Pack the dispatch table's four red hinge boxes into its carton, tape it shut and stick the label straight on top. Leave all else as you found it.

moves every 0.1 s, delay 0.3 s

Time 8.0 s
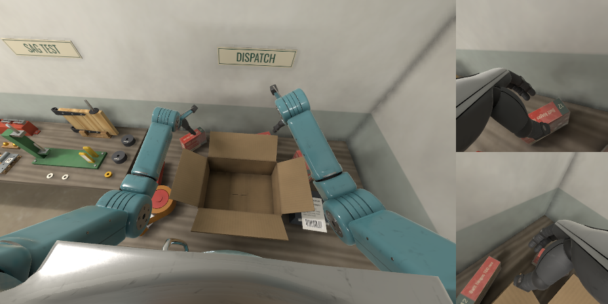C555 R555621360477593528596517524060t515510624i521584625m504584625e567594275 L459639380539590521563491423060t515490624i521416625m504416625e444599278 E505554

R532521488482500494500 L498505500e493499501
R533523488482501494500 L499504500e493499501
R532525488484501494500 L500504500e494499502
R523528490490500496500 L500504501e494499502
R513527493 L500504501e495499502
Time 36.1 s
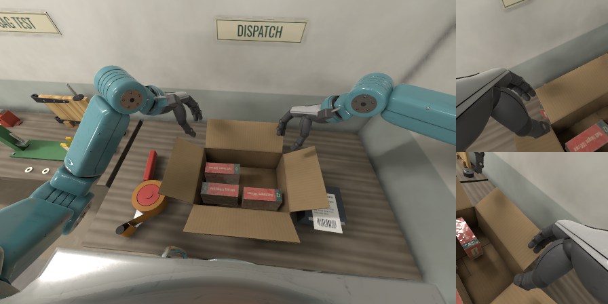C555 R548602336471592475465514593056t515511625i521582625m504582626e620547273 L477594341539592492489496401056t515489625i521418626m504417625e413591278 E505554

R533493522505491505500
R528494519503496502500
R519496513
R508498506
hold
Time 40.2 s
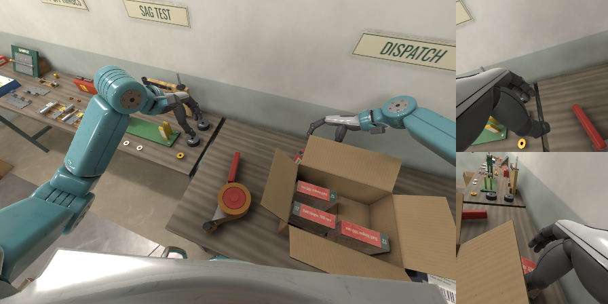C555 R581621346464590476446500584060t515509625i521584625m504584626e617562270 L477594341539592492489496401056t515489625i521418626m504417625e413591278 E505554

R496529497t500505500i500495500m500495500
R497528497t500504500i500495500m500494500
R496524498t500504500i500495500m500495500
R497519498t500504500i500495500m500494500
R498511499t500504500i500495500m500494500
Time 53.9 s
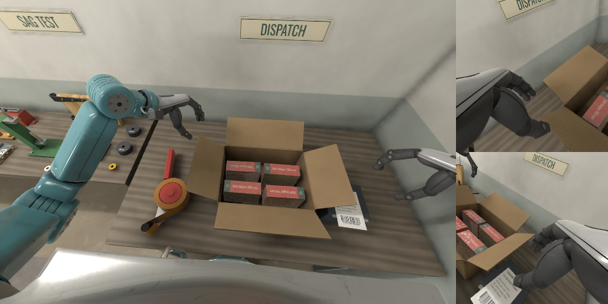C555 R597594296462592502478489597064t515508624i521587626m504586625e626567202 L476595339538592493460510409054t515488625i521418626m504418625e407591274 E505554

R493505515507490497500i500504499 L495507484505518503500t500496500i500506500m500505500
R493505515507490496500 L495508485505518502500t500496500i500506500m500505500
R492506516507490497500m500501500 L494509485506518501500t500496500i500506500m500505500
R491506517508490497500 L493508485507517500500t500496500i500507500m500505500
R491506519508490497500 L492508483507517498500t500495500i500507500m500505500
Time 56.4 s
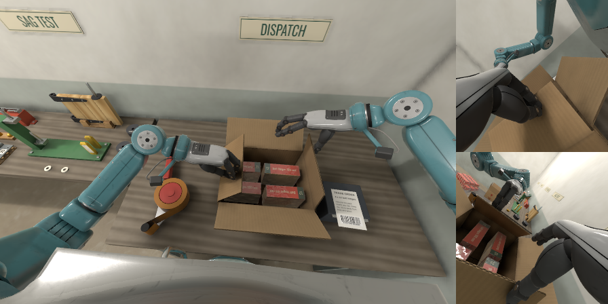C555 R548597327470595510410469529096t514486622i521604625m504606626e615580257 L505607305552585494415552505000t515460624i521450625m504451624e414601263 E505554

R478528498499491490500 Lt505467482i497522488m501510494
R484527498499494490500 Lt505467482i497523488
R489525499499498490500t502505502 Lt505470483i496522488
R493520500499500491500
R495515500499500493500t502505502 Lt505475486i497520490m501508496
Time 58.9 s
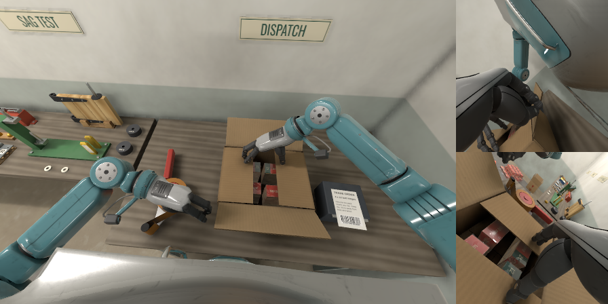C555 R530618325500600500400500508096t516488623i521604625m504606625e598583272 L485608277559579484423561520000t513456621i523450625m503450625e395595239 E505554

L535504500
L523491515500498502500
L509478526500495503500t499501501m500501500
L503474533501494504500i500501500e509503528
Rt500501500 L503479537501494504500t499500501
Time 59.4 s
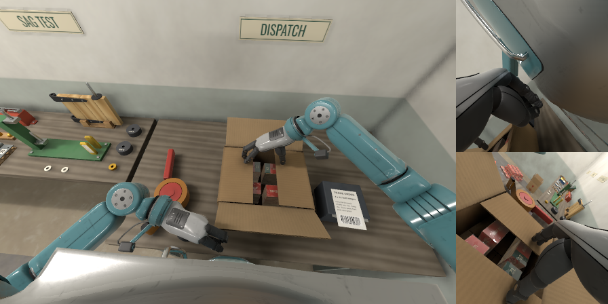C555 R530618325500600500400500508096t515488623i521604625m504607625e598583273 L498612265560578481426563524000t513457621i523449626m503450625e402600234 E505554

L504486541501493504500t500494498i499505498m500504498
L504492543501493504500t501482492i498513494m501508495
L504499542501493504500t501488495i498509496m501506496
L504507540501492504500t500498500i498501500m501503499
L503515536501492504500t499504502i498494503m500501500
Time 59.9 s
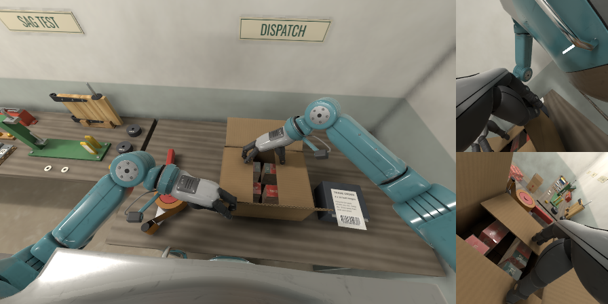C555 R530618325500600500400500508096t515488623i521604625m504607625e598583273 L501602282556582488420557517000t513457622i523450626m503449626e407602250 E505554

L503521531501493505500
Rt500500501 L502523524501493505500
Rt500499500m499500500 L501523517501494504500t501502500
L501522509500495503500i501498501
R500498501m500499500 L501518504500496502500t501503500
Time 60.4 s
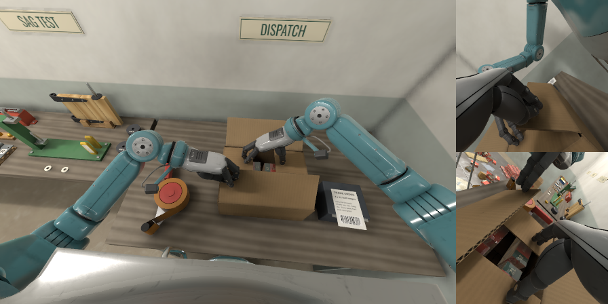C555 R530618325500600500400500508096t515489623i521604625m504607625e598583273 L503606302550586495414550507000t512455622i522452625m503449626e413601260 E505554

R500485501 L500512502500497502500
R500471501500501500500 L499508500
R502462502500505502500 L499505500500499501500
R503461503499509504500 L498503499t500500501
R504470504499512506500 L494492496t502488496i499509496m501506497
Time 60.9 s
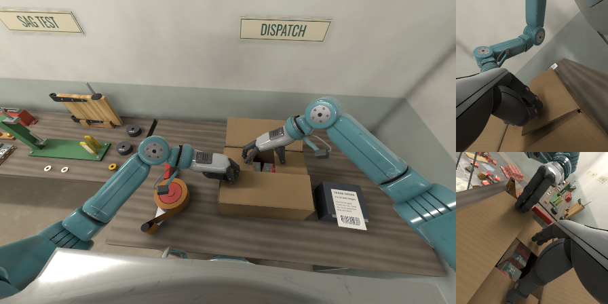C555 R530616325500600500400500508096t515488623i521604625m504606625e598582273 L503615307546589500411546500000t512457621i523450626m503449626e414602259 E505554

R505480505499515507500 L487480494t504476489i497517491m501511494e491497499
R505486505499516508500 L479472495500499503500t505471485i496520489m502513493
R504487505499516508500 L472469499499499505500t506473486m502512493
R504487505499516508500 L467473508499498509500
R504488504499515507500 L464479516499496512500i499516491
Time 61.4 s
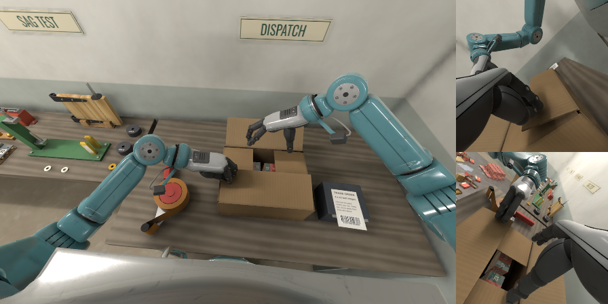C555 R531600327493600500403494522096t515488623i521604625m504606625e602579273 L502613306545589501411545499000t513455621i523453625m503449626e412602258 E505554

R504491503499511505500 L462483519499495513500t507475486
R503494502499507503500 L462484520498495513500
L464486520498496513500t505481490i500512494m498512494
R500500500500501501500 L468487519499496512500t504488494i501507497m498509496
L476490514500497510500t503496498i502502500m499506498
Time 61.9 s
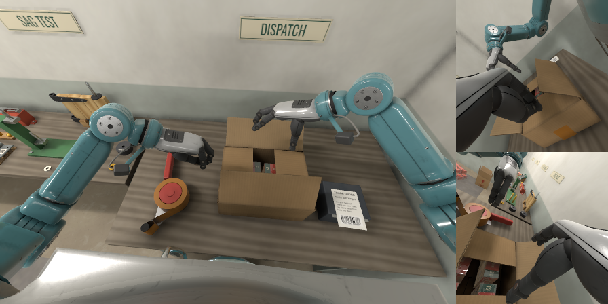C555 R533592329479598502416481550096t515488623i521604625m504606625e606580268 L482599311529596502405529493000t512451620i520456623m506447626e401592266 E505554

R500500500 L484494508500498506500t502504501i502497502m502502500
L493497504500499503500t500506501i499494502m501501499
hold
L500500500i501497501m500501499
hold
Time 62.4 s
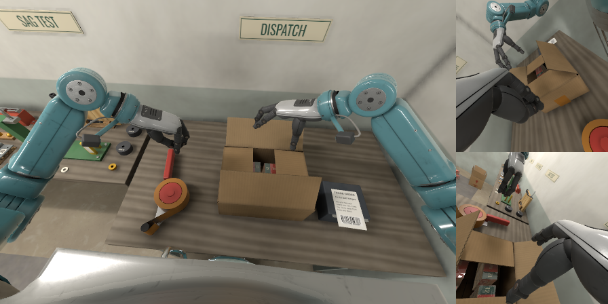C555 R534592329478597502418480553096t515488623i521604625m504606625e607580268 L467593319511599502402511486000t513453621i524454624m503449627e395582273 E505554

hold
Li501496501
B500499496
B501497483
B501493465
Lt500503501 B501489450
L502500500i502495502 B502487441
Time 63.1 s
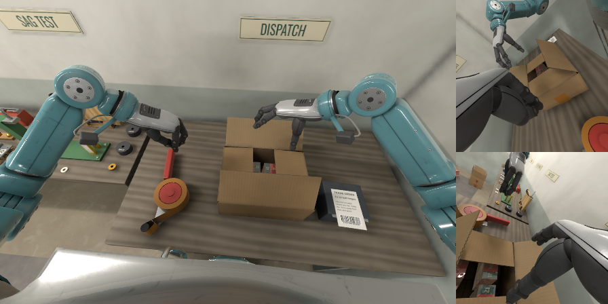C555 R534592329478597502418480553096t515488623i521604625m504606625e607580268 L466593320510600502401510486000t512455621i523454624m503448626e395582273 E505554

B502487439
B502488444
B501490455
Li499500500 B501493470
Li499501499 B500497488
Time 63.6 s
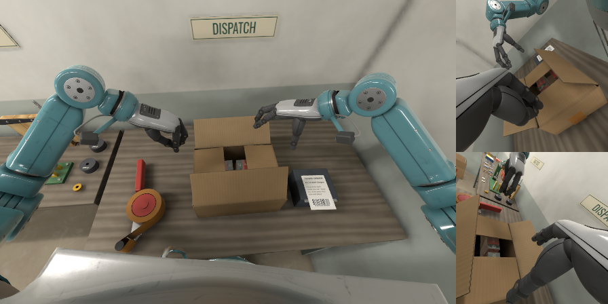C555 R534592329478597502418480553096t515488623i521604625m504606625e608580265 L466593320510600502401510486000t511455621i523453625m503449626e397582276 E505554

Lt500489495i498509496m501505497
Lt501484493i498512494m501507496
Lt500493497i498505498m501504498
Lt499503502i498497502m501501500
Lt499505502i498494503
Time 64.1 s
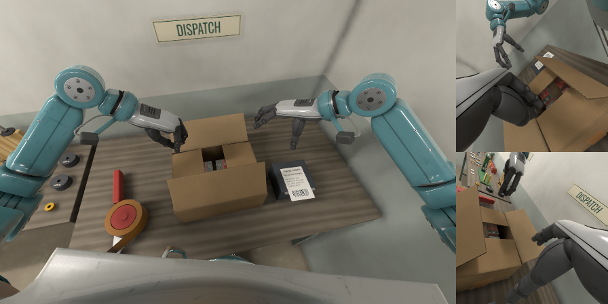C555 R534592329477597502418480553096t515488623i521604625m504606625e606580268 L466593320510600502401510486000t512456621i523452625m503449626e395582273 E505554

hold
Lm500502499
Lt500502500
hold
hold
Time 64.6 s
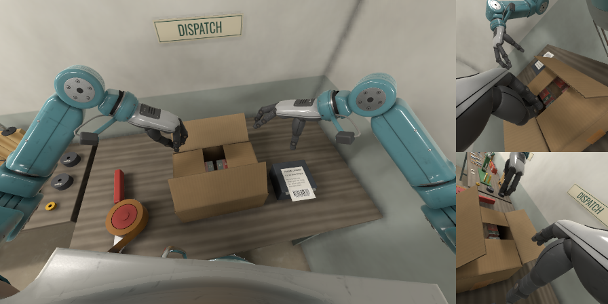C555 R534592329478597502418480553096t515488623i521604625m504606625e607580268 L466593320510600502401510486000t511456621i522452625m504448626e395582273 E505554

Lt500503501i501497501m500501500
Lt499514503i502484503m499492502
Lt497529505i505464504m500474505
Lt500547502i503452499m501458503
Lt503541499i501461497m502454497
Li498478496m503469495
Lt503511498i499488497
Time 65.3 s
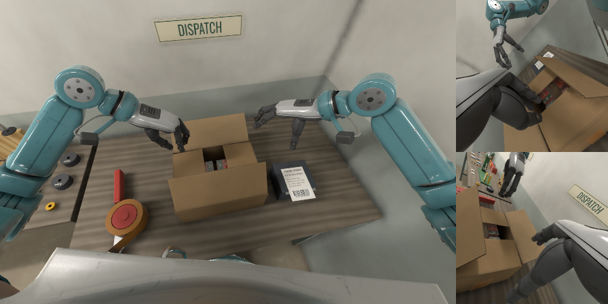C555 R534592329478597502418480553096t515488623i521604625m504606625e607580268 L466593320510600502401510486015t510469624i524438628m503440629e395582273 E505554

Lt501507498i500489497m501494498
Lt501504499
Lm500499500
hold
hold
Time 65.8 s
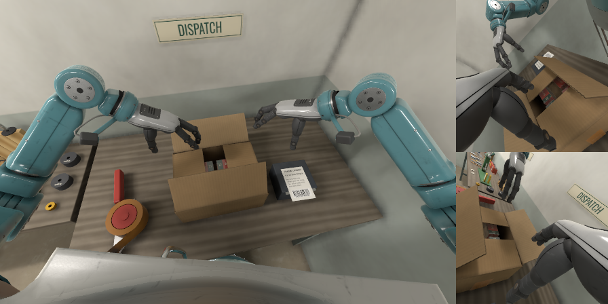C555 R534592329478597502418480553096t515488623i521604625m504606625e607580268 L466593320510600502401510486096t514511623i524397625m506394626e395582273 E505554

Lt501500501i499500500
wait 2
R488501505498503501500 L489506499t500490501i500504501m500504499
R474503510495507501500 L477512498t500484501i500509501m500510499
R461504515493510501500 L466518497497498500500t500484501i500512501m501512500
R455505517492511501500 L461521496495496501500t500486500i500512500m501512500
R454506518492511502500 L459523496494496501500t500487500i500511500m500512500
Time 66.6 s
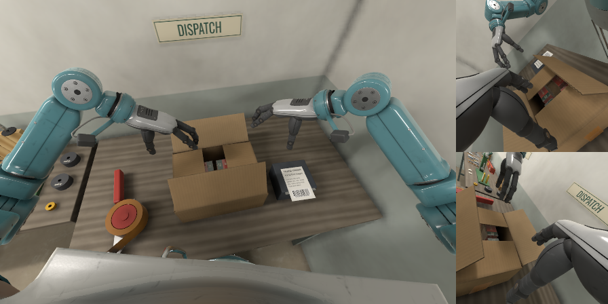C555 R530592331477597501420480556096t515488623i521604625m504606625e605580269 L463595320510600502401510486096t515507624i524397625m506396625e393582272 E505554

R454505518492511502500 L459523496494496501500t500488500i500511500m500512500
R454505519492511502500 L459524495494496501500t500495500i500512500m500512500
R454506520493512502500 L459524495494495501500t500497500i500510500m500511500
R454507521493512502500 L459524495494495501500t500498500i500505500m500505500
R454508520492511502500 L458523496494496501500
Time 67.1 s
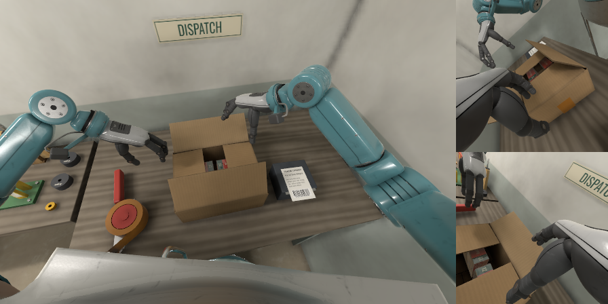C555 R506595340473596490433489573096t515488623i521604625m504606625e586582281 L442606317509599493403507479056t515486624i524415626m506415625e384579258 E505554

R455512518492511502500 L457521496493496502500t501488499i500506499m500505499
R455516516493511502500e463484510 L457519496493496502500t500501500i500501500m500501500
R459521510493512502500e472482510 L460521495494496501500t500493499i500505499m500505499
R465524505492512502500e478483508 L465523496496496501500t500504500i500498500m500499500
R478522498493510502500e488492504 L477522497497498501500
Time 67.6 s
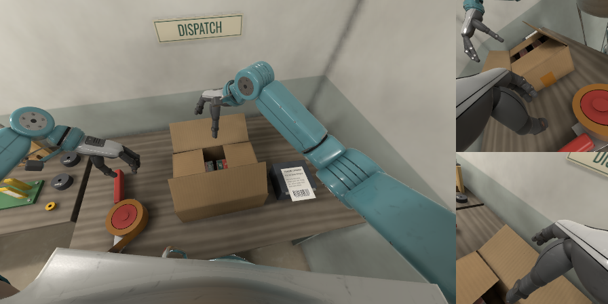C555 R484599349468593482448498585096t515488623i521604625m504606625e562578289 L421617314509598483404504471044t515482624i524424625m506423625e378575250 E505554

R491516493496507501500e500499501 L489518498t500504501
R499510494498504501500e504502499 L497510499500500501500
hold
L500501500
hold
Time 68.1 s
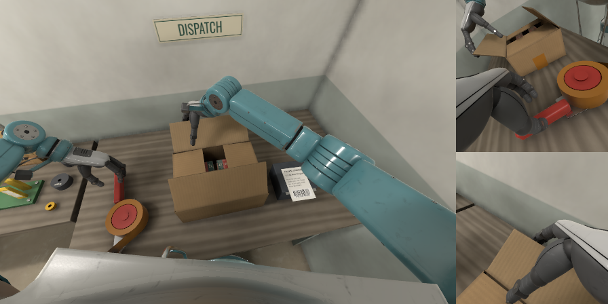C555 R468610349462590477465509593096t515488623i521604625m504606625e552571292 L406629312509597476406501466043t515482624i524424625m506424625e378575248 E505554

R500498499 L500502500t500496500i500502501m500502501
R502490492497499499500e506493505 L501509499t500494500i500504501m500504501
R504482486495497498500e511485509 L501517498t500494500i500505500m500505500
R505477482493496497500e514479510 L501522498t500495500i500507500m500506500
R506476478491496497500i500501500e513480509 L501522498t500495500i500507500m500506500
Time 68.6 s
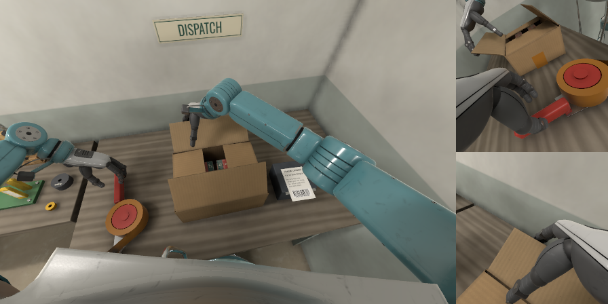C555 R468610348462589477465510593096t515488623i521604625m504606625e553572292 L406630312508597477406500466041t515481625i524425626m506425625e378575248 E505554

R507478474491495497500e511487506 L500518498t500496500i500506500m500505500
R508482471491495497500e510493503 L500513498t500495500i500507500m500506500
R508486469489495497500e509496501 L500507499t500495500i500507500m500506500
R508489467489494497500 Lt500495500i500502500m500505500
R508495467490494497500i500497501 Lt500500499i500500499m500506499
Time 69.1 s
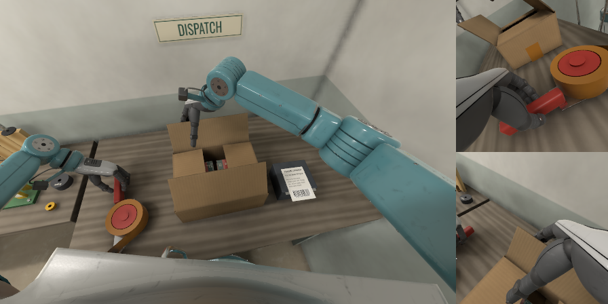C555 R472598336468587462460524588096t515488623i521608623m504606625e559563296 L406641311509597477406500466025t515473625i524434626m506433626e381579248 E505554

R508500467492496498500i501497501 Lt500493498i499506498m500503498
R507507467495498499500i501497501 Lt501486496i499510497m499505497
R506514469 Lt501480494i499511497m499507496
R505518475503501500500i500498501m500496501
R503518481507503502500i499500500m500493502
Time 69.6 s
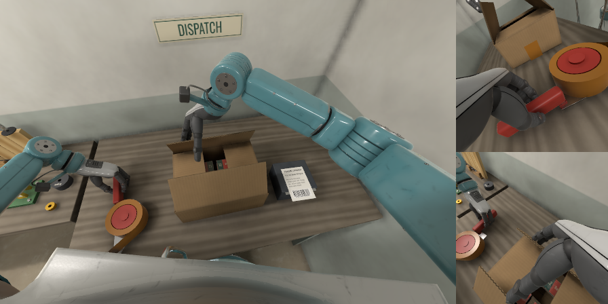C555 R477594318476581446454540580096t515488623i521606624m504609625e564563296 L406642311508597477406500466018t516472624i524438625m507438625e382580248 E505554

R500517488510505503500i499501500m500491502 Li498510497
R498516493512507504500m500489503
R497515496514507504500m500490502
R497515498514507504500m499491502 L501498500
R497519501512507504500 L501490499499500499500
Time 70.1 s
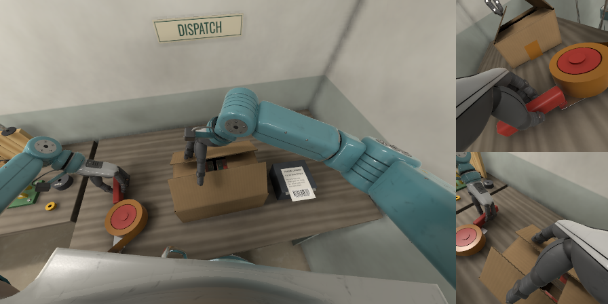C555 R478603309470586458458528587096t515488623i521605625m505610624e572572292 L406642311508597477406500466017t515470624i524439626m506438625e382580248 E505554

R496523505510506504500e503515488 L501480497497500499500
R497523506508505503500m499499500 L502470494495500499500
R497522506507504502500m498501500 L503462490494500498500
R498519506505503501500m498502500 L505457486494500497500
R499516505503502500500t499503501m498503500 L506457483493500497500
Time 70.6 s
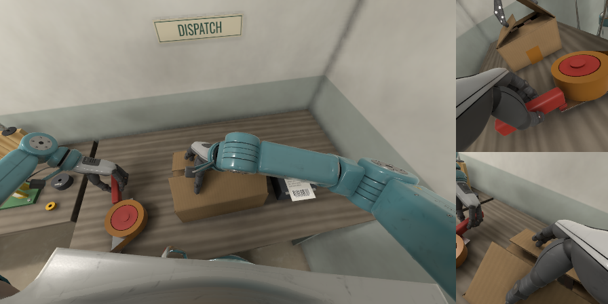C555 R476611311459590483468503595096t516487623i521606624m505601626e575580286 L407636310509596474406500466017t515470624i524438626m506438625e381579248 E505554

R499513504502502500500m498504500 L508459479493500496500i498512496m500507498
R499511503t499504501m498505500 L509461475493500496500e491486485
Rt499505502m497505500 L510464471492500497500
Rm497505500 L510468469492500497500
Rt499506502 L511472468493501497500
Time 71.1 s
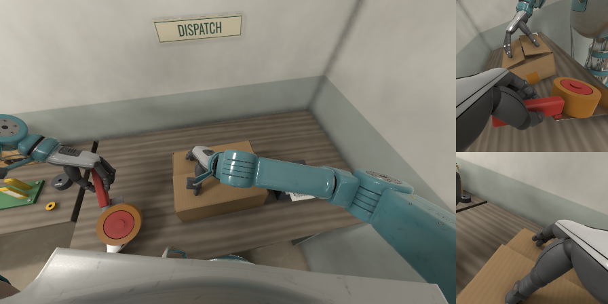C555 R475616313456590492472495596096t516485622i521606624m505603626e575585282 L410614300513592464406500466017t516470624i524437626m506439624e374569243 E505554

L512475467493501497500
Rt500506502 L511481470493500497500
Rt500506502 L508486476494500497500
Rt500506502 L505492484
Rt500507502 L503495490497500499500
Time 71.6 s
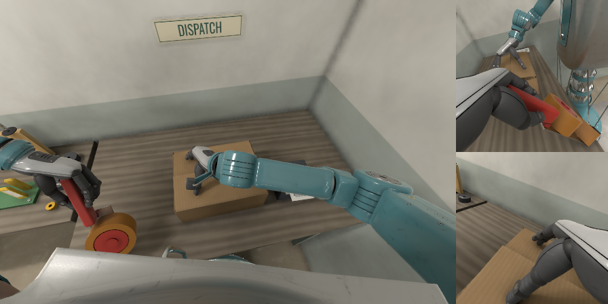C555 R474616313456590492472495596096t515486622i521606624m504607625e575585282 L417598282517587453406499466017t515470624i524437626m506439625e372566232 E505554

L502497496
Rm497501500
L500500501i498513496m500506498
Rt501508503m497500500
hold
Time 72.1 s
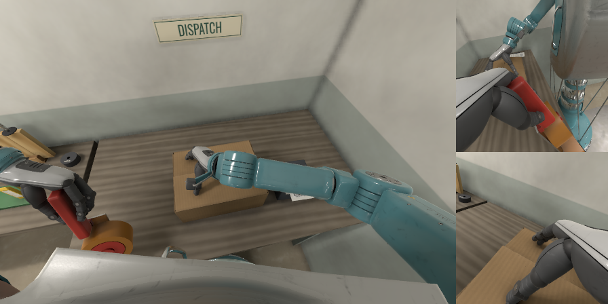C555 R474616313456590492472495596096t515487623i521606624m504607625e575585282 L419595275518584449406499466017t515470624i524437626m506439625e374569226 E505554

Rm498500500
L499500502
Rm498499500
L499500502500500499500
Rt501508502
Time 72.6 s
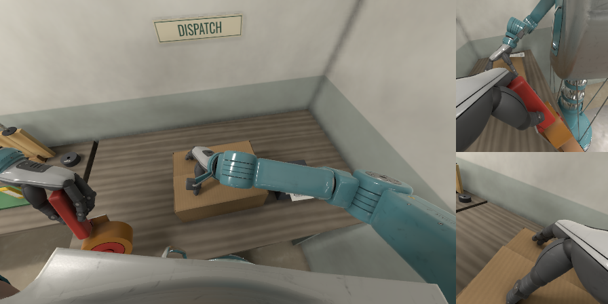C555 R474617313456590492471495596096t515487623i521606624m504608625e575585282 L419595275518584448406500466017t515470624i524437626m506438625e374569226 E505554

hold
Rm498498501
Le502504501
Le507515502
Le512524504
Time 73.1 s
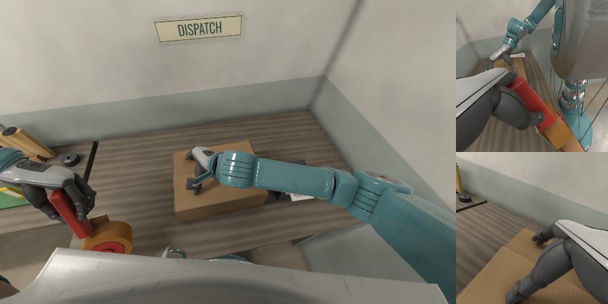C555 R474617313456590492471495596096t515487623i521606624m504608625e575585282 L419595276519584449406500466017t515470624i524437626m506438625e374569227 E505554

Rm498498501 Le515526506
Rm498497501 Lt503483495i498514495e515523506
hold
Rt499508502
hold
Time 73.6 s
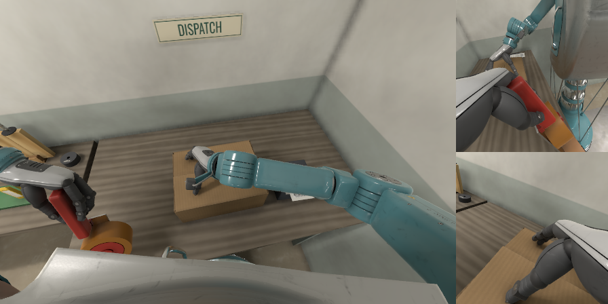C555 R474616313456590492472495596096t516488623i521606624m504607625e575585282 L419595275519584449406500466017t515470624i524437626m506438625e378577228 E505554

hold
Rm498497501 L500499501
R501508502501501500500 L500496502503501500500t504475491i497517493m499510496
Rt498508502 L499493505507502500500t504473490i497518493e496495501
R501509502501500499500m498497501 L499489509511504500500t505471489i496519492m499511495e492489501
R500509502502500499500 L501485514513505500500e490486506
R500509502m498496501 L507479525512504500500e487481519
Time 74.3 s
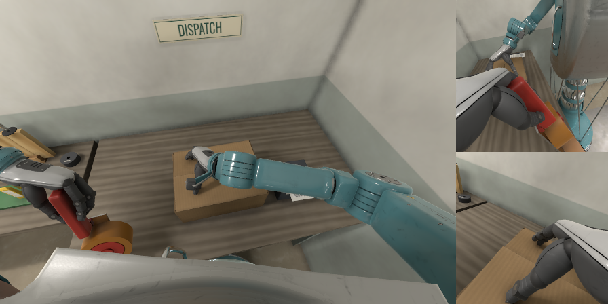C555 R475617313456589493472494596096t516488623i521606624m504607625e575585282 L419595276518585450406500466017t515470624i524438626m506439625e381580229 E505554

R501509502501501500500t497508501 L515475536509503500500
L520473543506502499500
Rt497507501 L521475543504501499500
Rt497506501 L518478537504500500500
Rt496504500 L515481532503500500500
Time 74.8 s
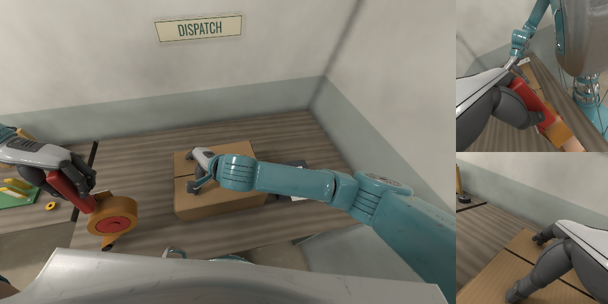C555 R475617313456590494471492595096t516488623i521606624m504607625e575586281 L422586287514593467404506474016t515470624i522438626m506439625e375571237 E505554

L515482530503500499500
L517480535503500499500
Rm499496501 L520478539503500499500
L523476542504501499500
Rt496505501 L525475541504501500500
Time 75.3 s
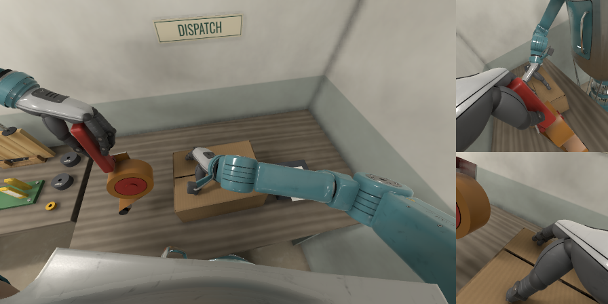C555 R475617313456589495472492596096t516489623i521606624m504607625e575586281 L431575306514595473403507476016t515470624i522438626m506440625e372557257 E505554

L528476540504501500500
Rt495505501 L532479538
L537482534503500500500t503471489m500510497
L541485531503500500500
L545488526503500499500
